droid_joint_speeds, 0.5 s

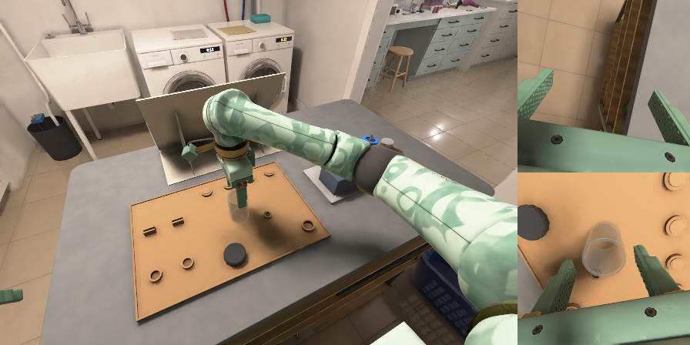R joints 71 27 -59 93 117 -136 19, 518 -142 106, -1 0 -100, 100 -3 -1, 67. L joints 28 66 -26 121 79 -92 67, 475 363 80, 42 0 -91, 0 -100 0, 110. Torso joints 288. Base. Head -25 44. Camera 160 -34 527, 65 -30 -70, -42 -91 0

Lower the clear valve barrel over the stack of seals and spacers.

[-0.17, -0.04, 0.05, -0.05, -0.25, 0.11, -0.16, 0.39, 0.00, 0.00, 0.00, 0.00, 0.00, 0.00, 0.00, 0.00, 0.000, 0.000, 0.000, 0.000, 0.00, 0.00]
